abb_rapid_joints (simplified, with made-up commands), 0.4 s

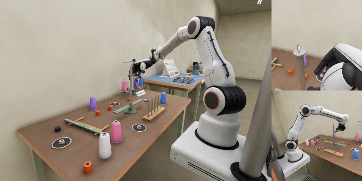R joints 33 27 86 35 75 -75, 683 -151 264, 0 54 -84, 99 11 6, 23, tips 22 35 177, 22 97 178, 9 62 105, -14 57 94, -31 55 85. Torso joints 438. Base. Camera -11 640 458, 62 -73 -27, -76 -65 3
MoveAbsJ [33.2,27.0,85.6,35.4,74.5,-75.1], v10, fine, tool0;
g_MoveTo 23.5;
Set_thumb [21.7,34.9,176.7];
Set_index [21.7,97.3,178.2];
Set_middle [9.1,62.0,105.2];
Set_ring [-14.1,57.2,94.0];
Set_little [-30.6,55.1,85.0];
Set_torso [437.6];
Set_base [0.0,0.0,0.0];

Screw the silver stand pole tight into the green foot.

MoveAbsJ [32.7,47.7,66.0,26.6,93.5,-85.5], v300, fine, tool0;
g_MoveTo 24.0;
Set_thumb [21.5,35.0,176.8];
Set_index [21.4,97.7,178.2];
Set_middle [8.2,62.0,105.4];
Set_ring [-13.9,57.3,94.4];
Set_little [-30.3,55.2,84.9];
Set_base [0.1,0.1,0.0];
